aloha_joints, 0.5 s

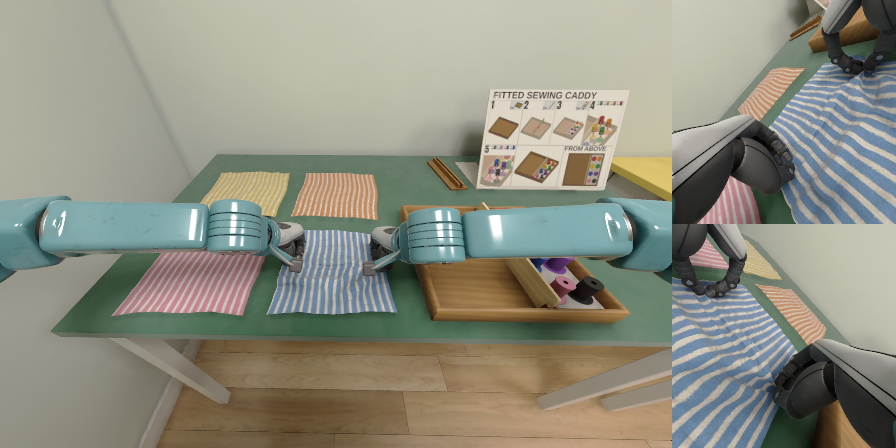R joints 107 37 -100 121 -133 74 -96, 541 -98 792, 1 1 -100, 99 15 1, 2, tips 17 44 119, 21 58 122, 5 64 123. L joints 107 38 -100 118 49 -68 75, 553 95 792, 0 0 -100, -96 27 0, 2, tips 17 -44 119, 21 -57 122, 4 -64 123. Torso joints 141. Base. Head 0 42. Camera 230 0 1198, 74 0 -67, 0 -100 0
[1.874, 0.662, -1.747, 2.056, 0.858, -1.183, 1.305, 0.02, 0.017, -0.044, 0.119, 0.021, -0.057, 0.122, 0.004, -0.064, 0.123, 1.873, 0.649, -1.750, 2.112, -2.317, 1.291, -1.677, 0.02, 0.017, 0.044, 0.119, 0.021, 0.058, 0.122, 0.005, 0.064, 0.123, 0.141, 0.000, 0.000, 0.000, 0.000, 0.732]

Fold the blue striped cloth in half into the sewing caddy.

[1.876, 0.661, -1.746, 2.053, 0.866, -1.184, 1.301, 0.29, 0.015, -0.025, 0.125, 0.021, -0.068, 0.126, 0.004, -0.068, 0.126, 1.874, 0.649, -1.749, 2.108, -2.310, 1.289, -1.681, 0.10, 0.015, 0.037, 0.122, 0.021, 0.060, 0.124, 0.005, 0.062, 0.124, 0.141, 0.000, 0.000, 0.000, 0.000, 0.733]
